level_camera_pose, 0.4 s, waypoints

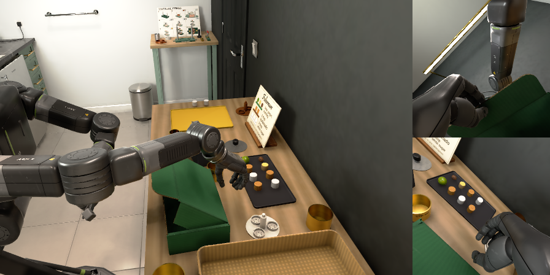R 50 614 751, -11 99 4, 92 8 38, 20, tips 15 29 124, 21 64 125, 4 65 125, -13 65 122, -27 67 110. L -167 516 708, 97 12 19, -11 99 -1, 0, tips 15 -42 123, 20 -55 125, 3 -54 126, -13 -56 122, -28 -54 110. Base. Camera 731, -1 51 86, 100 3 0
R512654438489599504592508538020t500500500i500500500m500500500r500500500l500500500 L458629427597512519489599499000t500500500i500500500m500500500r500500500l500500500 B500500500

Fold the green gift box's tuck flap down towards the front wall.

R511663440492600497588508547021l500499500 L458631427598500520500600500000t503475488i500513494m501511494r501505498l500504499
